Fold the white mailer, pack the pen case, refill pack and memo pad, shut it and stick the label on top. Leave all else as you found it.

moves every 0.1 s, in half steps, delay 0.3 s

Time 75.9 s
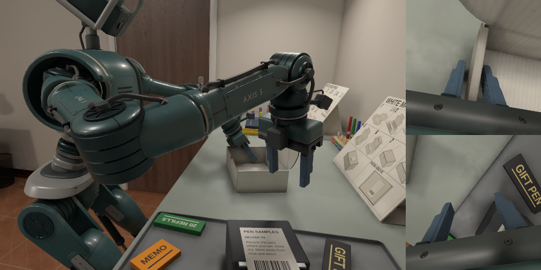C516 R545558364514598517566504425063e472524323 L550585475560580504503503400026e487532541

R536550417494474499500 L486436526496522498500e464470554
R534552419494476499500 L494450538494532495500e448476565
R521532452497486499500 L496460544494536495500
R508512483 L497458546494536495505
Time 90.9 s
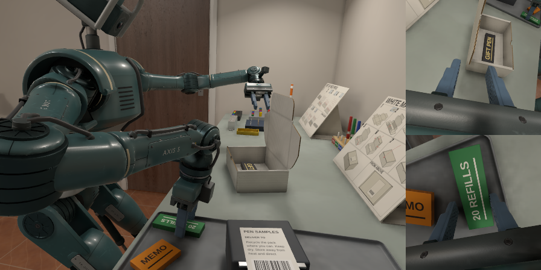C516 R489590372484599505532500595049e449527312 L560541499501557418400498497040e485522546

hold
R500500500500500500494
hold
R500500500500500500494
hold
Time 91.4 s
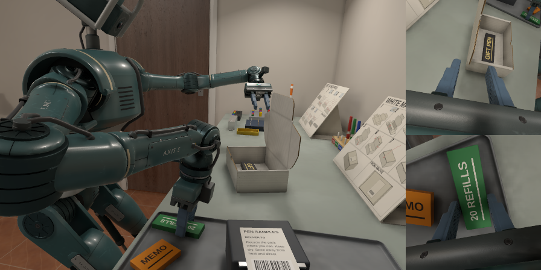C516 R489590372484599506532500595040e449527312 L560541499501557418400498497040e485522546

R500500500500500500494
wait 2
R500472500
R500442500
R509420503500504500500e510476500
R517408508500510500500
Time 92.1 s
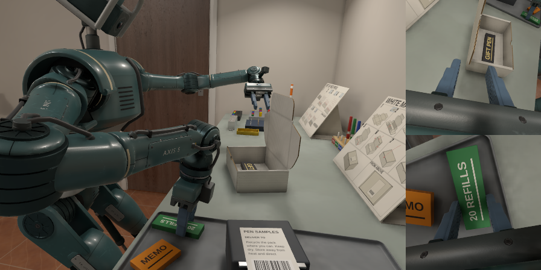C516 R489588372484598506532500595039e449527312 L560542499501557418400498497040e485522546

R524400510500512500500
R530404511501514502500
R542434515501522502500
R554470522500530500500
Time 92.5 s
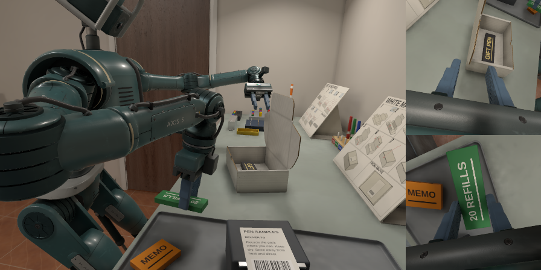C516 R492569373485599506537500593039e452523313 L560541499501557418400498497040e485522546

R560492524500536500500
R562500523500538500500
R565502524500538500500
R565500524499538498500
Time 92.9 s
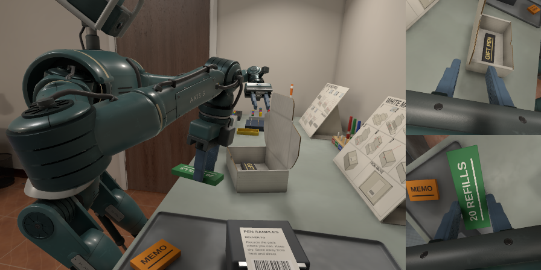C516 R502559377485598510555500583039e462523317 L560541499501557418400498497040e485522546

R562500523499538498500
R562500523499538498500
R562500523500536500500
R563500525502536499500e534496528
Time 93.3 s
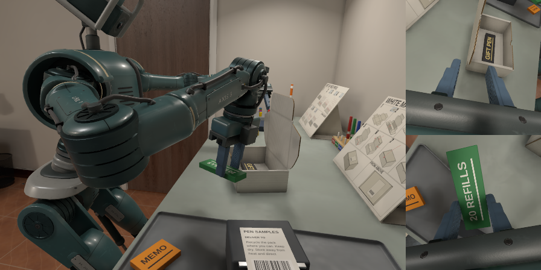C516 R516559383489598513577500564039e472525323 L560541499502557418400498497040e485522546

R563500525501538497500
R560500527499538498500
R548502545499532498500
R535504568499526498500
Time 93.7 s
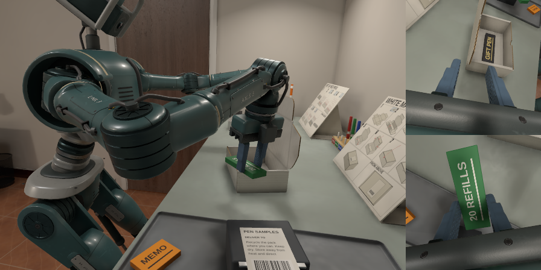C516 R530559388493598516591500540039e480524330 L560541499502557418400498497040e485522546

R521506590500522500500
R511508604502520499500
R507508609502520499500
R507510609500518500500e540500572
